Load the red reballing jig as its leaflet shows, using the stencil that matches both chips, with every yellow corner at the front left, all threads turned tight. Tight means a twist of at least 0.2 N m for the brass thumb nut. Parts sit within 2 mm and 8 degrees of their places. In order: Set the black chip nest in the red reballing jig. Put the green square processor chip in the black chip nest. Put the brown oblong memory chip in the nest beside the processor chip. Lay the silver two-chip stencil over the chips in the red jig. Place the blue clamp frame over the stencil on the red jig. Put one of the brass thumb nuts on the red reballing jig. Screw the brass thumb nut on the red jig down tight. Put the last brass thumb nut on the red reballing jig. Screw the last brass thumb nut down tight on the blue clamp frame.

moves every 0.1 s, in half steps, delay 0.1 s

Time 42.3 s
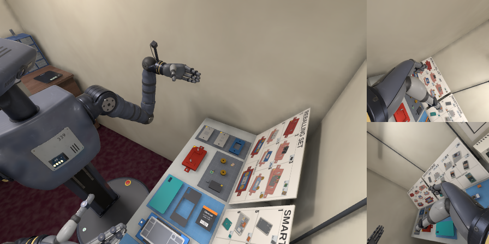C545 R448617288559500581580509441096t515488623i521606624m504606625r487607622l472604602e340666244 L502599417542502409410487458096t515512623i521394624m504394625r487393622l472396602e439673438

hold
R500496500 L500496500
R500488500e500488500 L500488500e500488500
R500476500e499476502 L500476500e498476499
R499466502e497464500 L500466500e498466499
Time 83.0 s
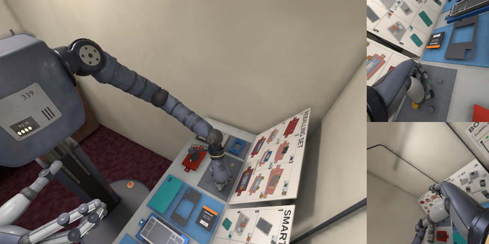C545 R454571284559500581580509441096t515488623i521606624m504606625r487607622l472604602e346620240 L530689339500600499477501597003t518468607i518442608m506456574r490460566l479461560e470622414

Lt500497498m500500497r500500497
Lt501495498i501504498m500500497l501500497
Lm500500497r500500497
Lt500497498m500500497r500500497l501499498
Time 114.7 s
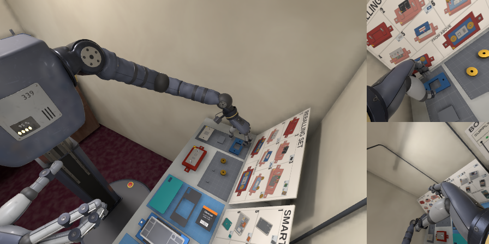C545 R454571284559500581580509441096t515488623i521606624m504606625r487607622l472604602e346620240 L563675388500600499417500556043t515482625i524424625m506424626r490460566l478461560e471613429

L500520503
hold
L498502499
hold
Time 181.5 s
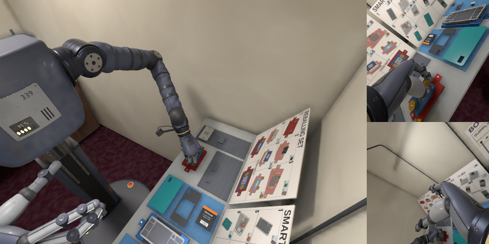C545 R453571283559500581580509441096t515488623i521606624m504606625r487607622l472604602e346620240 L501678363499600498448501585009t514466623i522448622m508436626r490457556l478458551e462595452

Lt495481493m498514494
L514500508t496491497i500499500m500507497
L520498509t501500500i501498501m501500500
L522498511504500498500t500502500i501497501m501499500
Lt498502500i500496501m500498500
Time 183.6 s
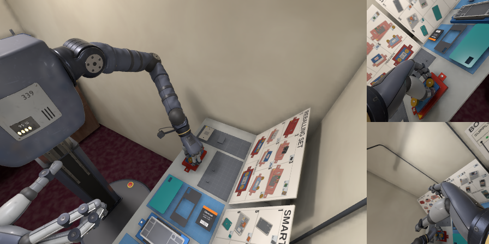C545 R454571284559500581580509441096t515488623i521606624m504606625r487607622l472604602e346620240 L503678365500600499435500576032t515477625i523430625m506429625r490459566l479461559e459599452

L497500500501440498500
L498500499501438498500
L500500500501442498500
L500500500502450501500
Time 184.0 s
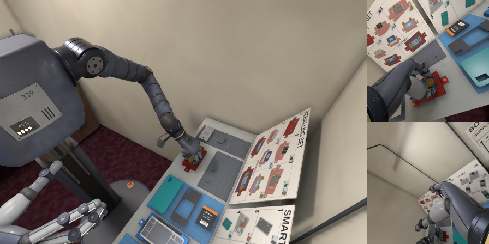C545 R454571284559500581580509441096t515488623i521606624m504606625r487607622l472604602e346620240 L503678365500600499409501541032t515477625i523430625m506429625r490459566l479461559e447615448

L498500499502460501500
L500500497501470498500
L501500498501478498500
L500500500500486500500t500498500i500499501m500501500
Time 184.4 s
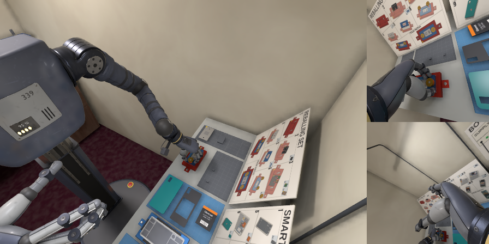C545 R454571284559500581580509441096t515488623i521606624m504606625r487607622l472604602e346620240 L503678365501600499401501510032t515477625i523430625m506429625r490459566l479461559e440625440

L500500500500492500500t500494500i500503501m500505500
L500500500t500494500i500504500
Lt500494500i500506500m500505500
Lt500499500i500506500m500505500
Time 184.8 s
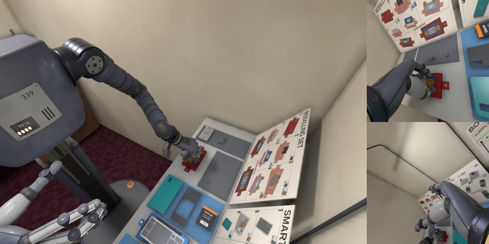C545 R454571284559500581580509441096t515488623i521606624m504606625r487607622l472604602e346620240 L503678365501600499400501503026t515473625i523432626m506433625r490459566l479461559e439627437

L500500500500502500500t500500499i500505500m500505500
Li500506500m500505500
Lt501489498i500504499m500502499
L498500499500502500500t502478494i499508497m500506497r500500497l500500498e508494506
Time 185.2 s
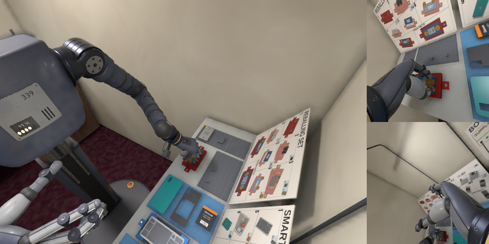C545 R454571284559500581580509441096t515488623i521606624m504606625r487607622l472604602e346620240 L503678365501600499400501504021t515474625i524437626m506437626r490459566l479461559e439627437

L498500499500510500500t503468489i498512495m499511494e511486513
L500500500500520500500i498513495m499513494l501500497
L502500501500532500500i498514495r500500497l501499497
L502498501500542500500m500513494
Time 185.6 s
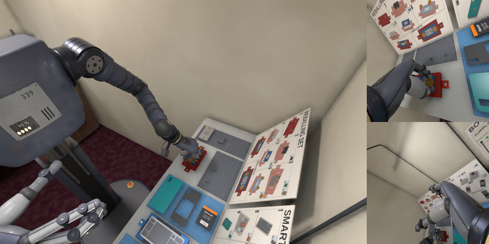C545 R454570284559500581580509441096t515488623i521606624m504606625r487607622l472604602e346620240 L503678365501600500401501512017t515470624i524438625m506437625r491459563l479461557e441624440

L503498500500548500500r499500497l500500498
L501500498500550500500r499500497l500500498
L501498498500552500500
L500498497499552502500t496471489m500509496r500499497l500499498
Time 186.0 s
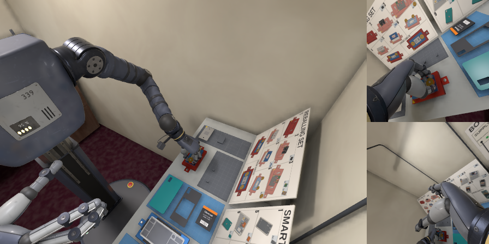C545 R454571284559500581580509441096t515488623i521606624m504606625r487607622l472604602e346620240 L503678365501600500410500544016t520470625i524438625m506440624r490460560l479461554e447614448

L498500496497550500500
L498500496497548500500t492472488i497515494l500499498
L500498500500534500500t491473489i497514495m500511495r500499499
hold
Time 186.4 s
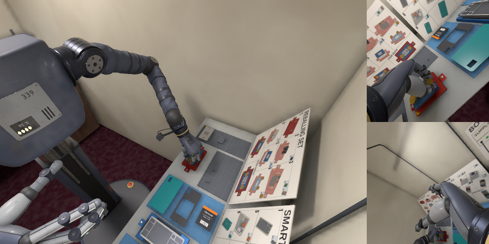C545 R454571284559500581580509441096t515488623i521606624m504606625r487607622l472604602e346620240 L503678364500600499433501575014t522468624i524439625m505438625r490459557l478459552e458601452

Lt490474489i498512495r500499499l500499499
hold
Lt488474489r500499499
L503500502501508498500t489470486i498515495m501515493
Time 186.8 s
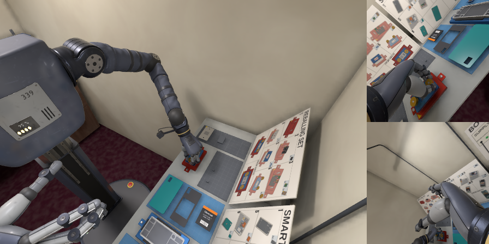C545 R454571284559500581580509441096t515488623i521606624m504606625r487607622l472604602e346620240 L503678364500600499438501578013t522467624i523439625m505438625r490458556l478458551e459599452

L503500502501518498500t489468485
L503498502500524500500t488468485
L508498506501526498500i498510496m499518492
L510500507501518498500i499508496m498518491
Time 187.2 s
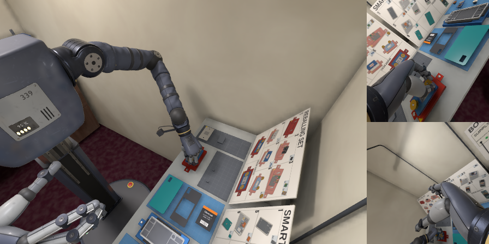C545 R453571283559500581580509441096t515488623i521606624m504606625r487607622l472604602e346620240 L502678364500600499449501586011t520466624i523444624m507437625r490457556l478458551e462595452

Lt490470485
L516498509501502498500i499504499m497519491
L517498507t491473486i499501500m498521490
hold
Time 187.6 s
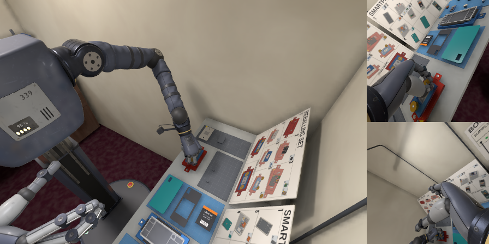C545 R453570283559500581580509441096t515488623i521606624m504606625r487607622l472604602e346620240 L501678364499600498455501589007t518463623i523448622m506435626r490457556l478458551e464593452

L503502502500500500500m500522489
hold
Lt492476489i499506497m498519491
Lt495478490i499508497m494516493
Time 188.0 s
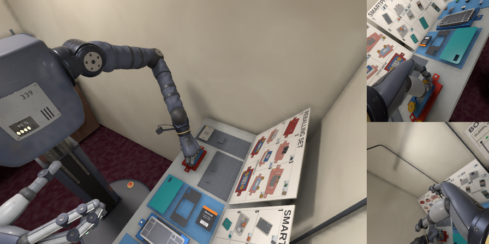C545 R453570284559500581580509441096t515488623i521606624m504606625r487607622l472604602e346620240 L499679364498600498455501589001t514459621i522448622m511439624r490457556l478458551e464593452

hold
Lt497478490m496519491
Li499505498m498521490
hold
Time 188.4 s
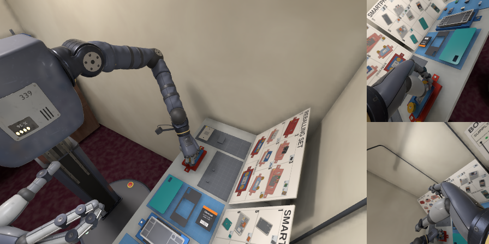C545 R453570283559500581580509441096t515488623i521606624m504606625r487607622l472604602e346620240 L499679363498600498456501590000t512459622i522452621m507438625r490457556l478458551e464593452

L520500507t498480491m497518492
L524498507t498491497i500502499m496507497
L530496509503498495500t499500500i500499500m498499500
L531498512t499501499i500498500m499498499
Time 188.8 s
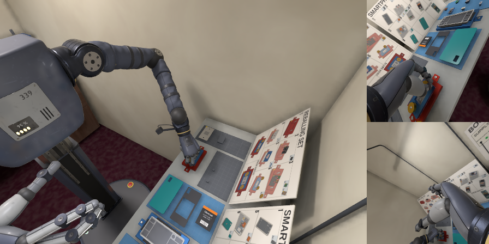C545 R453570283559500581580509441096t515488623i521606624m504606625r487607622l472604602e346620240 L499678363498600498456501590001t514461623i522453621m509438625r490457556l478458551e464593452

Lt497501499i500496500m499498499
L519500508t494501498i500496500m499498499
Lt494510500i501485503m499492500r500500503l500501503
Lt494512501i502480504m499491500r500501504
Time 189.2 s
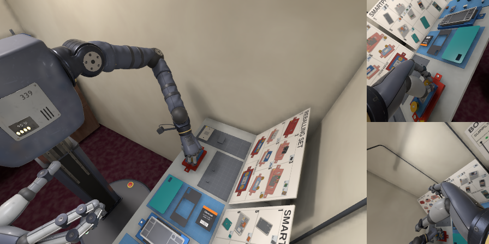C545 R453570283559500581580509441096t515488623i521606624m504606625r487607622l472604602e346620240 L501678364499600498455501589011t518466623i522448621m508433625r490457556l478458551e465593452

L515502506503498500500t494512500i501479503m498494500r500502507l501502506
Lt498508500i500486501m499501500l500501503
Lt502501500i500498500r499500504
Lt503498501i500504500m500503500r500500502l500500502
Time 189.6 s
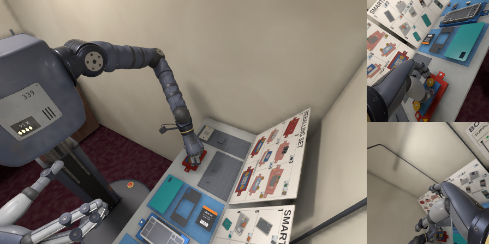C545 R454571284559500581580509441096t515488623i521606624m504606625r487607622l472604602e346620240 L504678365500600499454500589038t512480623i524425625m506427625r490459563l478460556e465592452

Lr500500502
hold
Lr500500501l501500502
L500500500500494500500r500501501
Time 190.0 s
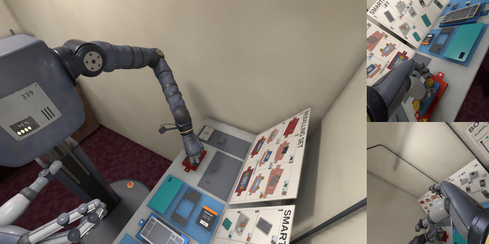C545 R454571284559500581580509441096t515488623i521606624m504606625r487607622l472604602e346620240 L503678365500600500454500589032t515477624i524430625m506429625r490459565l478460558e465592452

L498500499500486500500
L498498499500478500500l500501501
L499500502500468500500
L500500500500456500500
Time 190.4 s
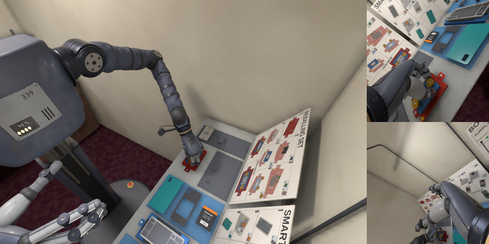C545 R454571284559500581580509441096t515488623i521606624m504606625r487607622l472604602e346620240 L503678365500600500443500582032t515477624i524430625m506429625r490460566l479461560e463595452

L500500500500448500500
L500500503501444498500
L500500503501444498500
L500500500500448500500
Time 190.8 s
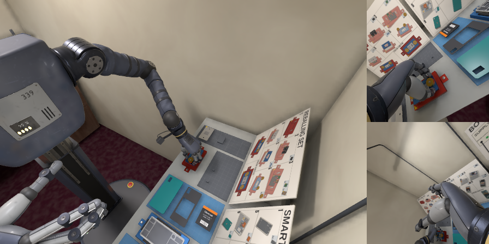C545 R454571284559500581580509441096t515488623i521606624m504606625r487607622l472604602e346620240 L503678365500600499416501554032t515477624i524430625m506429625r490460566l479461560e452607451

L500500500500454500500
L500500500501464498500
L500502500503474500500
L501500498502482501500
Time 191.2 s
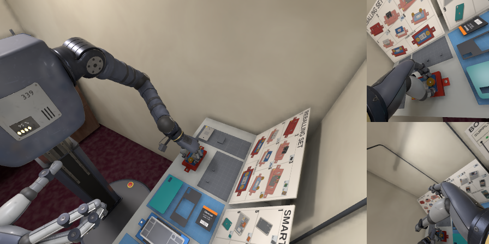C545 R454571284559500581580509441096t515488623i521606624m504606625r487607622l472604602e346620240 L503678366501600499403501525032t515477624i524430625m506429625r490460566l479461560e443619445

L500500500500488500500
hold
L498500499500498500500
hold
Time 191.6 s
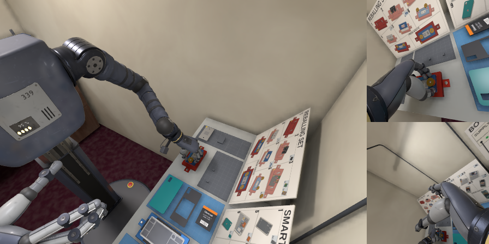C545 R454571284559500581580509441096t515488623i521606624m504606625r487607622l472604602e346620240 L503678366501600499401501517032t515477624i524430625m506429625r490460566l479461560e441622442

hold
Lt500497500i500501500m500502500
Lt500495500i500503500m500505500
Lt500495500
Lt500495500i500503500m500505500
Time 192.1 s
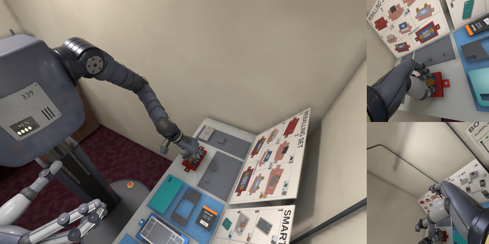C545 R454571284559500581580509441096t515488623i521606624m504606625r487607622l472604602e346620240 L503678365500600499401501517027t515474625i524432625m506433625r490460566l479461560e441623442

L500500500500502500500t500495500i500503500m500505500
Lt500500499i500503500m500505500
L500500500500502500500t500501499i500503500m500505500
L501500498500504500500i500504501m499500500
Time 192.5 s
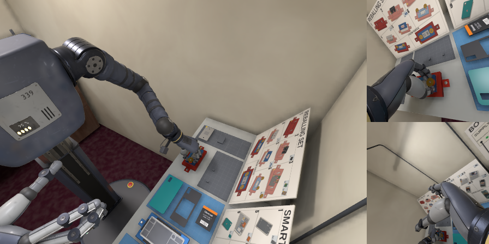C545 R454571284559500581580509441096t515488623i521606624m504606625r487607622l472604602e346620240 L503678365500600499402501518021t515472624i524435625m506437626r490460566l479461560e441622442

L500500500500512500500i500504500m500499499
L500500500500522500500t501494499i500501499m500503498
L500500500500532500500t502484496i499505498m500509497r500499498l501499498
L500500500500536500500t501483496i499505498r500500497
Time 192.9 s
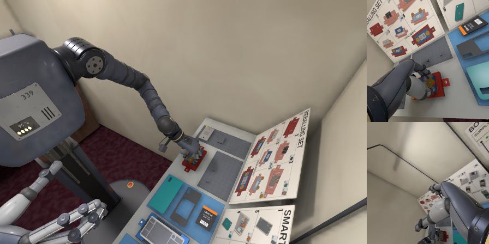C545 R454571284559500581580509441096t515488623i521606624m504606625r487607622l472604602e346620240 L503678365500600500405501530020t515473624i524437625m506438625r490460566l479461560e443620444

L500500500500534500500t501482495i499507498m500509497r500500497l501500497
L500500500500530500500t499482494i499508497r500500497l501500497
L501498498500518500500t499479493i498510497m500510496r500500497
Lt499476491i498511496m499510495r500500497l500500498
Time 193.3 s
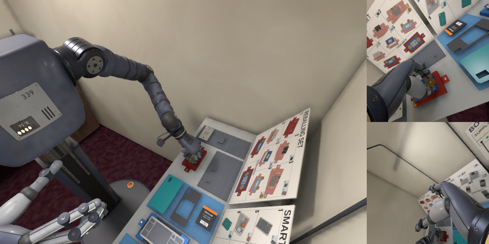C545 R454571284559500581580509441096t515488623i521606624m504606625r487607622l472604602e346620240 L504678366501600500414500552017t517471624i524436625m506441625r490460562l479461556e449611449

Lt501476491i498512496m499510495r500500497l500500498
Lt501474490m499510495l500500498
L500500497499504502500t501475491r500499497l500499498
L500500497499516502500i499513496l500499498
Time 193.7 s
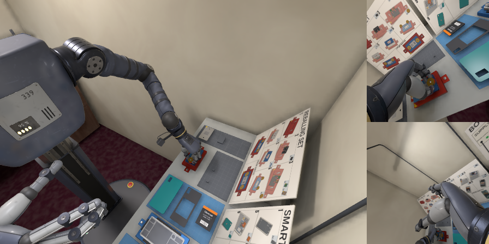C545 R454571284559500581580509441096t515488623i521606624m504606625r487607622l472604602e346620240 L503678366500600500415500553016t515470624i523436625m506441624r490460559l479460554e450610450

L500500497498526499500
L500500497498520499500
Lr499499499l500499499
hold
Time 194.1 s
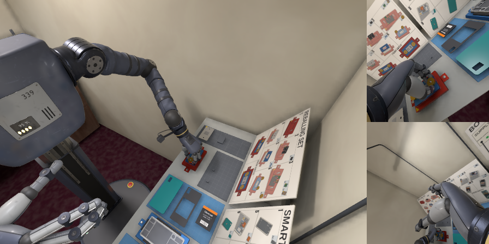C545 R454571284559500581580509441096t515488623i521606624m504606625r487607622l472604602e346620240 L504678366500600499423501564015t516470624i524436625m505443624r490459557l479459552e453605452

hold
L498498496500516500500m500508496r500498499
L498498496500530500500
L498500496500522500500
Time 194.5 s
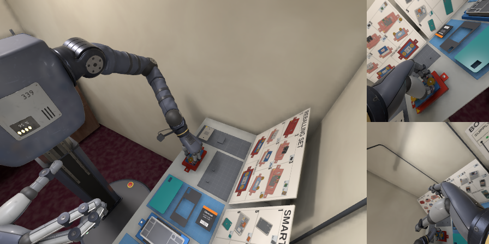C545 R454571284559500581580509441096t515488623i521606624m504606625r487607622l472604602e346620240 L504678366500600500428501570015t517470624i524436625m505443624r490458556l478459551e455604452

hold
L498498496t498475490i497514495m500507497
hold
L498498496500504500500
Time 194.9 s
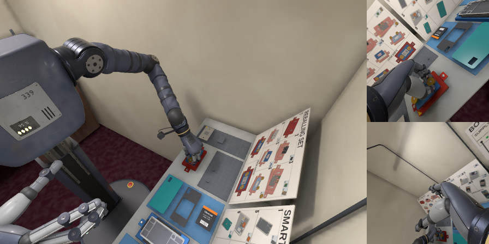C545 R454571284559500581580509441096t515488623i521606624m504606625r487607622l472604602e346620240 L504678366500600500433501574015t517470624i524436625m505443624r490457556l478459551e458600452

L498500496500516500500
L498500496499528502500t497476491
L498498496499520502500
L498498496500508500500
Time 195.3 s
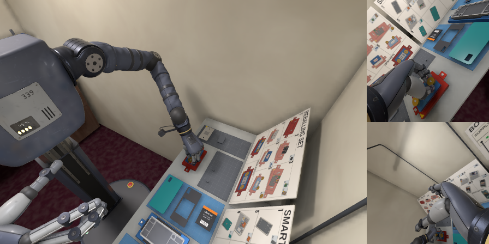C545 R454571284559500581580509441096t515488623i521606624m504606625r487607622l472604602e346620240 L504678366500600500443500582013t513468623i524435625m505445623r490457556l478459551e461597452

L496498495t503476491i498518494m501507498
hold
L498498499500500500500
Lt508479493i496519493m499507497
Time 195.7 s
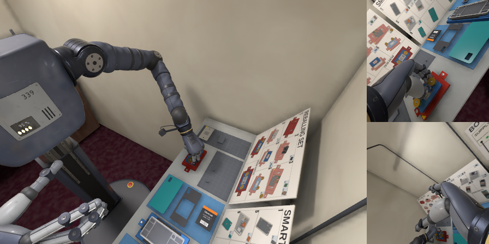C545 R454571284559500581580509441096t515488623i521606624m504606625r487607622l472604602e346620240 L505678366501600500444501583006t507463621i525437625m506447624r490457556l478459551e462596452

Lt510480493i496520493
Lt510480493i497516495m499508496
hold
Li498515495m500510495
Lm500510495
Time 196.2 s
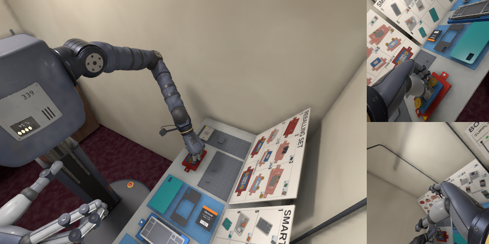C545 R454571283559500581580509441096t515488623i521606624m504606625r487607622l472604602e346620240 L505678366501600500444501583000t508456620i523439625m506448624r490457556l478459551e462595452

L487504498t509494497i499510496m499503497r500501502l500500501
L485504497t507510502i499499499m499491500r500501503l501502505
Lt505521503i500492500m499483501r500502508
Lt506523504i500491500m500484502r500501505l501502506
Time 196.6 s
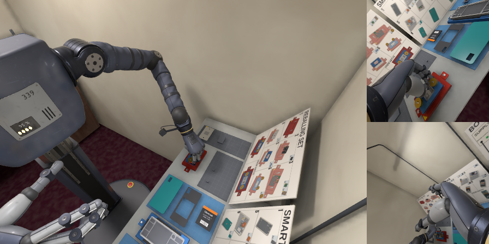C545 R454571284559500581580509441096t515488623i521606624m504606625r487607622l472604602e346620240 L505678365501600500444501583000t508457619i524438625m506445624r490458558l478459553e462595452

Lt508524504i500492500m500489501
L494508501499500502500t509518503i500497500m500496500r500500502l500500503
Lt503504501m500499500
Lt499497501r500500502
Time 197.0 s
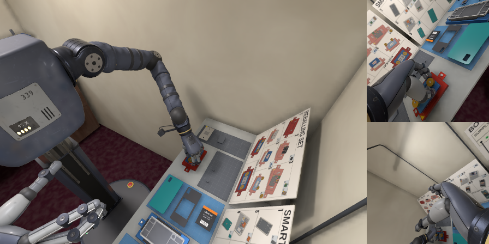C545 R454571284559500581580509441096t515488623i521606624m504606625r487607622l472604602e346620240 L503678365500600499444501583038t516482624i524429625m506429626r490459563l479461559e462596452

Lt498494500r500500502
Lt498495500m500501499
Lm500501500r500501501
L500500500500498500500m500501500
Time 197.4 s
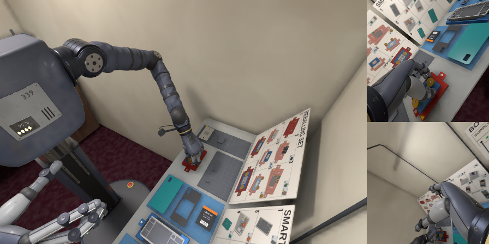C545 R454571284559500581580509441096t515488623i521606624m504606625r487607622l472604602e346620240 L504678365500600499444501583034t515478624i524429625m506429626r490459566l479461560e462596452

L500500500500492500500
L498500499500486500500
L498500499500476500500
L498500499500464500500
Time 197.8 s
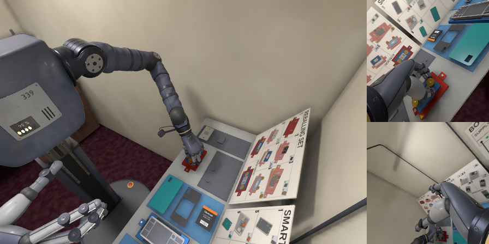C545 R454571284559500581580509441096t515488623i521606624m504606625r487607622l472604602e346620240 L504678365500600499439501579032t515477624i524429625m506430626r490460566l479461560e460597452

L498500499500454500500
L500500500500446500500
L499500502500442500500
L497500500503442500500
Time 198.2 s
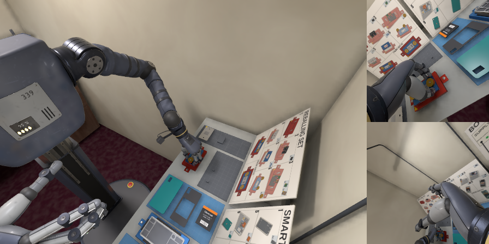C545 R454571284559500581580509441096t515488623i521606624m504606625r487607622l472604602e346620240 L503678365500600499417501555032t515477624i524429625m506430625r490460566l479461560e450609450

L498500499503448500500
L500500497500456500500e472548460
L501500498500466500500
L500500500501474498500
